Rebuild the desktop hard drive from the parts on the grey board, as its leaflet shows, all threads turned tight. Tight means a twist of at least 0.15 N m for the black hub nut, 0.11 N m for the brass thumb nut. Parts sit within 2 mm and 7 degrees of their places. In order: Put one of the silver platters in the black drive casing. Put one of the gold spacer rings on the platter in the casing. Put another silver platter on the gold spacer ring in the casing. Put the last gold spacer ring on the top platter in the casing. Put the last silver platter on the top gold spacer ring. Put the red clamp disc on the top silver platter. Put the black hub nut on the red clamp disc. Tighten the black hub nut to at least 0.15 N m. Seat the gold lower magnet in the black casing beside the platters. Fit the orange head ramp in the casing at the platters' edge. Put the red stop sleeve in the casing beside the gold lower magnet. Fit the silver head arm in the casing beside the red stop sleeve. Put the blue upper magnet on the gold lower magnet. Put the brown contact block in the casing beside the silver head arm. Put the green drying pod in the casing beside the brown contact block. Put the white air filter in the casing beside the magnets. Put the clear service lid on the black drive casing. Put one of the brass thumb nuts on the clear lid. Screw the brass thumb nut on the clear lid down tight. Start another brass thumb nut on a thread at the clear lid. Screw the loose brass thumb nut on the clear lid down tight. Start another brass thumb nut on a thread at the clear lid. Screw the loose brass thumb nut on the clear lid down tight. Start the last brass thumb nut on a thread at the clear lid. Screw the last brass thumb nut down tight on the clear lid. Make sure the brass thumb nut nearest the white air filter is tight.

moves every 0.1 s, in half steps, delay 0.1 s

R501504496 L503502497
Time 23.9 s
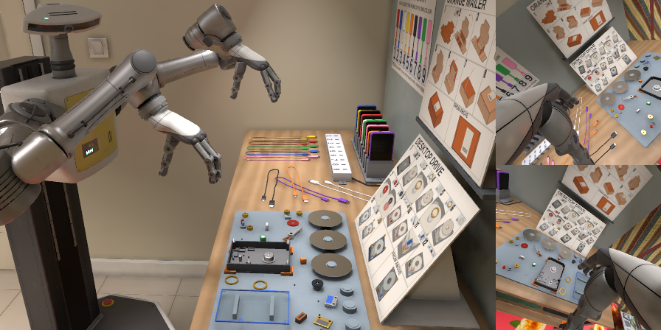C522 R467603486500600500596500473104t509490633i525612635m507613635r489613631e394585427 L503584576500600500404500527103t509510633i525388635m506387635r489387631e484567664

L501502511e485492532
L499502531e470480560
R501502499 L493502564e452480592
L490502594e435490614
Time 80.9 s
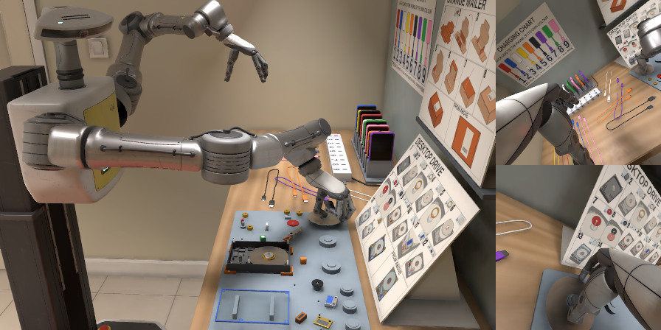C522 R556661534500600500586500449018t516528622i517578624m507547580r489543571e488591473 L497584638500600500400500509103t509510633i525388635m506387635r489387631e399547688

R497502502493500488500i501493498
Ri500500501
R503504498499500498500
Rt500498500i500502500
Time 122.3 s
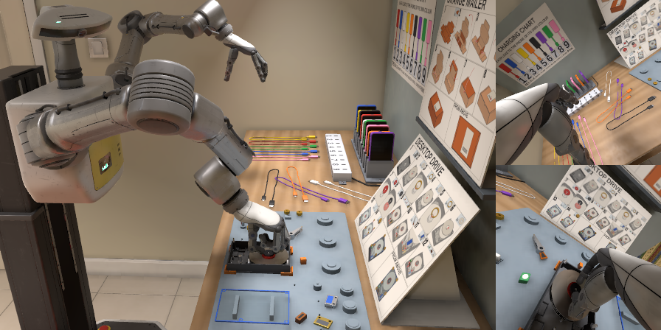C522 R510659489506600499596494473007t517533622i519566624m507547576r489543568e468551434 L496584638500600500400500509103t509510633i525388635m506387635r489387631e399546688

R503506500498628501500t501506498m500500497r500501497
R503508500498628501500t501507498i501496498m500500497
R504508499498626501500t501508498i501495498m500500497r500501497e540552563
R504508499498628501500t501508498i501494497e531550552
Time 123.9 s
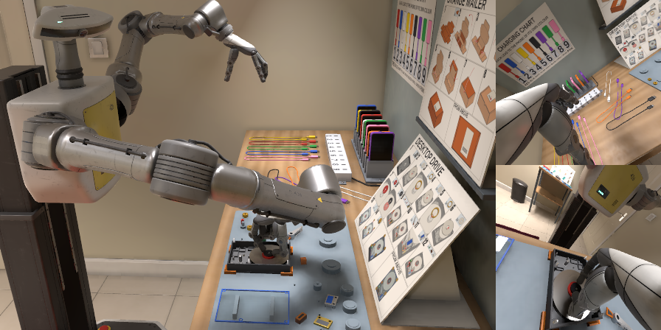C522 R510659490496600503424495564008t517533622i518567623m507549568r489546561e471582428 L497584638500600500400500509103t509510633i525388635m506387635r489387631e399546688

R500508493503628500500
R498508494502628499500
R499508496502620499500e439438456
R498508497502612499500e471410492
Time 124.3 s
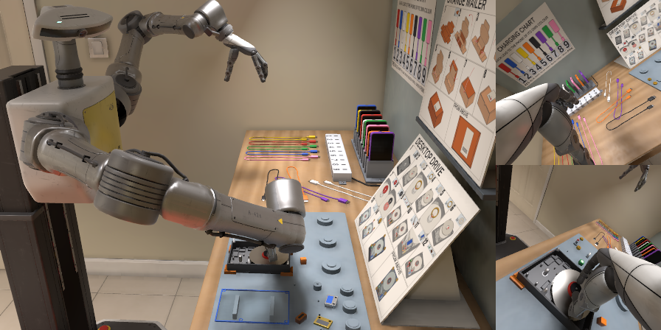C522 R510659489499600505491495600008t517534622i518567623m507549568r489546560e454578410 L496584638500600500400500509103t509510633i525388635m506387635r489387631e399546688

R499506498504582499500e495414514
R499506498504540499500
hold
hold
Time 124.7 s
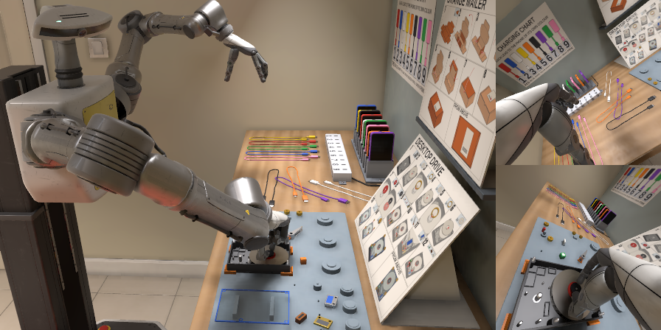C522 R510659489504600504556494582008t517533622i518567623m507549568r489546560e450565409 L497584638500600500400500509103t509510633i525388635m506387635r489387631e399546688

hold
hold
R500506497t500503499i500497499
R500506497501492502500t500499500i500500499
R502506499500458503500i500501500e502538493
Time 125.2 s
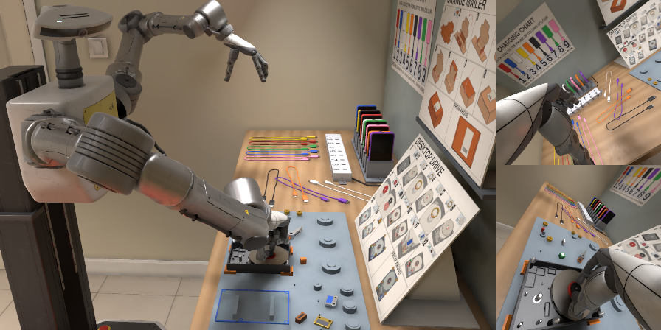C522 R510659489504600505557494582008t517534622i518567624m507549568r489546560e450565409 L497584638500600500400500509103t509510633i525388635m506387635r489387631e399546688

R502506499500420500500i500501500
R505504496502394499500t500498500i500501500
R505504496501386502500i500501500
R504504499501382502500t500499500
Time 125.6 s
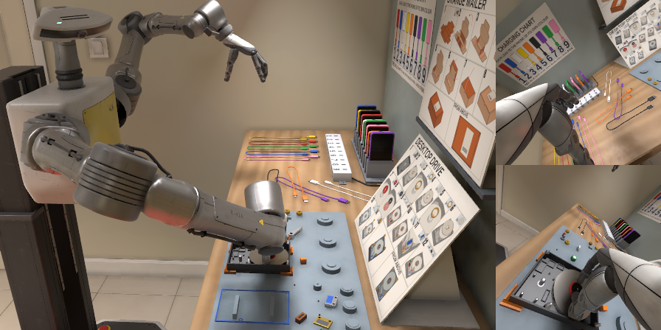C522 R510659489502600505523495597009t517533622i518568623m507549568r489546560e452577408 L496584638500600500400500509103t509510633i525388635m506387635r489387631e399547688

R504504502500382503500e588516587
R504502502498382501500
R503502500498382501500
R503504500498382501500e573490608
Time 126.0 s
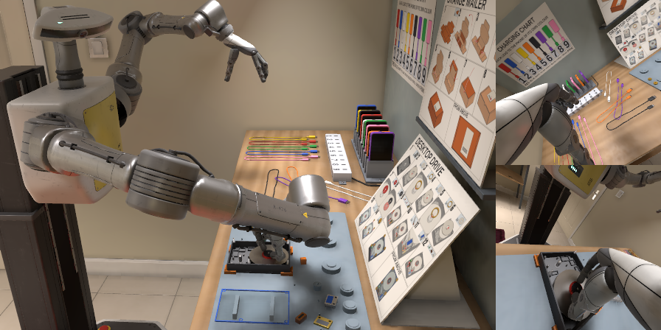C522 R510659489497600506444494583011t517532622i518569623m507549568r489546560e467583423 L497584638500600500400500509103t509510633i525388635m506387635r489387631e399547688

R504502499496382501500i500501500m500499504r500498504e566474611
R503502500496382501500
R503502500496382501500r500499503
R503502500497382500500m500499505r500499504e531458582
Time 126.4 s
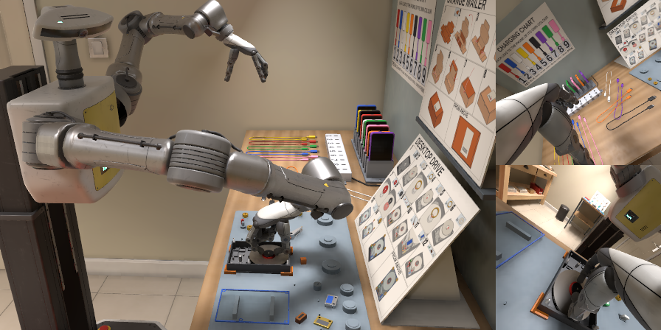C522 R510659489494600502401494514011t517532622i518570623m507548570r489545562e479581442 L497584638500600500400500509103t509510633i525388635m506387635r489387631e399547688

R502502499497380500500
R500502497497380500500m500500504r500499504
R502502499497382500500m500500503r500500503
R502502499497382500500
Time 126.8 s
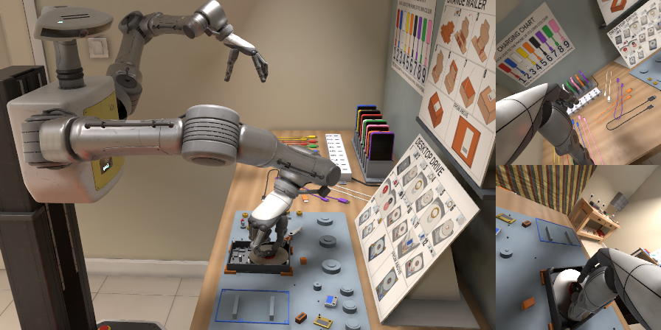C522 R510659490496600497430495429010t517532622i518570623m507547576r489544568e483572453 L497584638500600500400500509103t509510633i525388635m506387635r489387631e399547688

R502502499499382498500t500499501m500500502
R500502497499382498500e488440504
R500502497500382500500e483450488
R500502497500382500500
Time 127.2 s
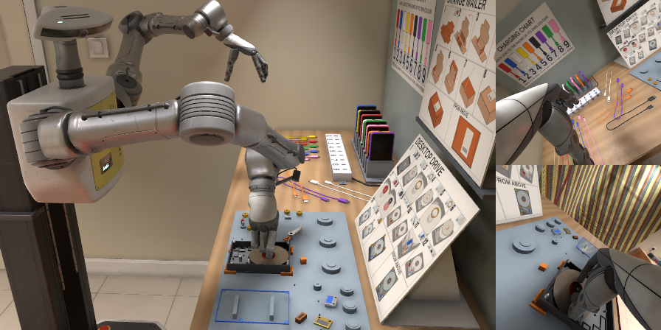C522 R510659490500600494506494400011t517531622i518570623m507547578r489544570e482562454 L497584638500600500400500509103t509510633i525388635m506387635r489387631e399547688

R502502496500380500500
R501502494500380500500
R499504496502382499500
R500504497502382499500
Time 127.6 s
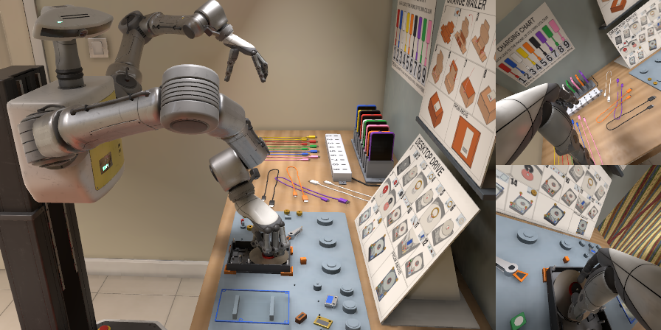C522 R510659489504600496578495437011t516531622i518570623m507547579r489544570e475554443 L497584638500600500400500509103t509510633i525388635m506387635r489387631e399546688

R500504497502382499500e440466430
R501504494503382500500
R501504494503384500500e447478450
R502502496503418500500e468492467
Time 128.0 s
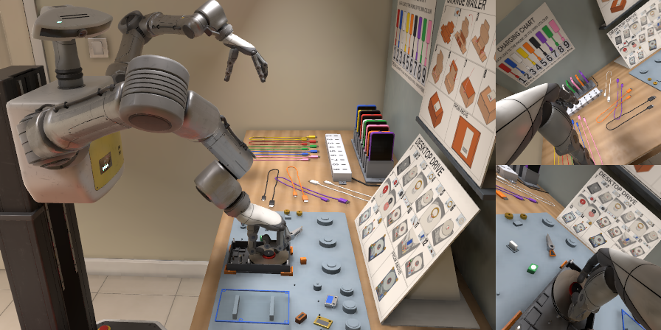C522 R510659490505600500599495515011t517532622i518570623m507547579r489544570e463547429 L496584638500600500400500509103t509510633i525388635m506387635r489387631e399546688

R504502495504462499500
hold
hold
hold
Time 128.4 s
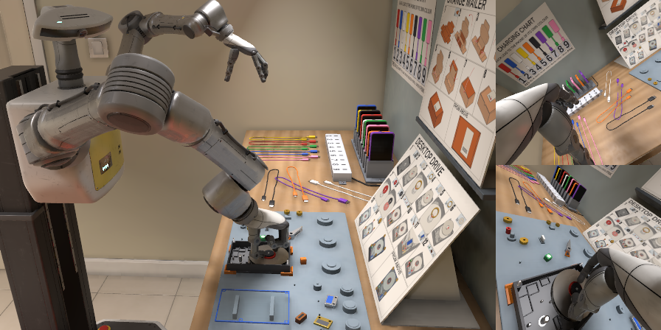C522 R510659489505600502587495549011t517531622i518570623m507547579r489544570e458547424 L497584638500600500400500509103t509510633i525388635m506387635r489387631e399547688

Rt500502500i500498500m500500502r500500502
Rt501505500i500496500
R502504499i500496500
Rt501505500i500495500
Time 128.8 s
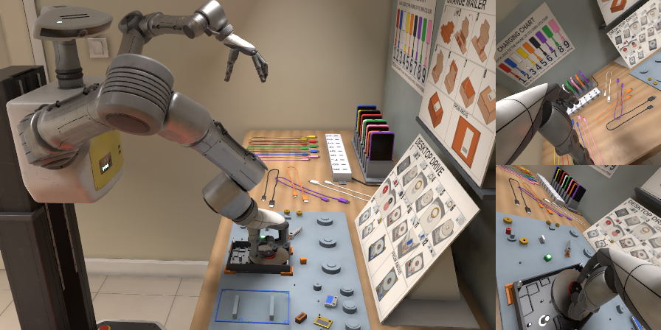C522 R510659489505600503587494549009t517533622i518569624m507547580r489544571e458547424 L497584638500600500400500509103t509510633i525388635m506387635r489387631e399546688

Rt500502499i500499499
Rt501504498i501496498m500500498r500500498
R502504499500512500500t501505498i501495498m500500497r500500497
R502504499500552500500i501496499m500500496r500500497e510532493
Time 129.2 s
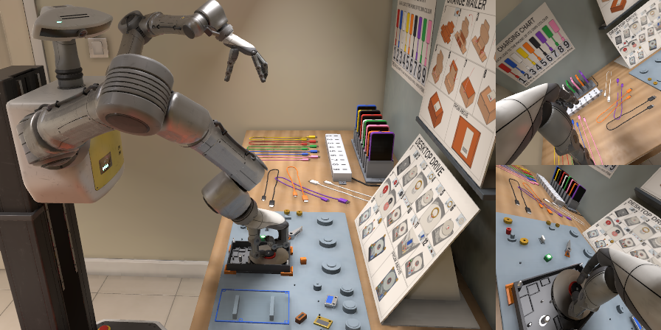C522 R510659489505600503587494549007t517534622i518568624m507547580r489544571e458547424 L497584638500600500400500509103t509510633i525388635m506387635r489387631e399546688

R502504499500594500500m500500496r500500497
R503504500500616500500m500500497r500500497e560546547
R503504500500624500500m500500497
R504506502497626500500m500501498r500501498
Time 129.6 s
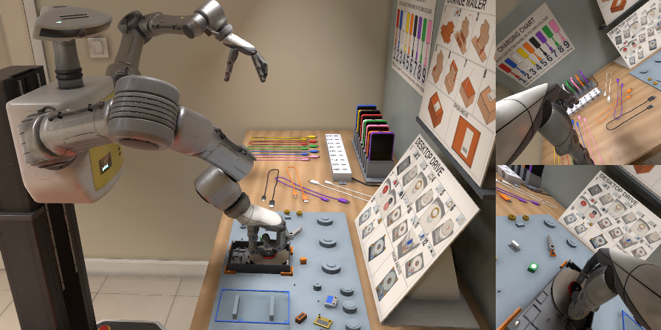C522 R510659489505600500600495497007t517534622i519567624m507547575r489544567e463555424 L496584638500600500400500509103t509510633i525388635m506387635r489387631e399547688

R503506500497626500500e578540604
R503506500497626500500t500507498i500495498m500501498r500501498
R503506500498626501500
R504506499498624501500t501508498i501494497m500500497r500501497
